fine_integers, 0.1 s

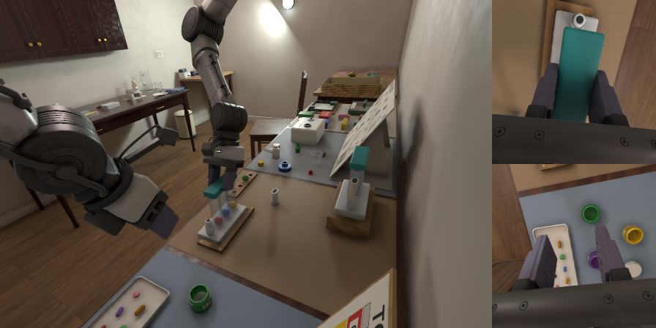R 8 -313 225, -1 42 -91, 100 2 0, 46. L -47 -71 130, 1 -43 -90, -100 -2 0, 35. Base. Camera 295 -486 470, -47 75 -47, 87 49 -8
815,-31336,22462,-19570,-19990,-4319,4556,-4691,-7056,13049,19989,-19605,4481,3507,0,0,0

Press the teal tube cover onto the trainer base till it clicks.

887,-31149,22362,-19570,-19991,-4318,4156,-4661,-7047,13010,19984,-19597,4500,5407,1,-8,4
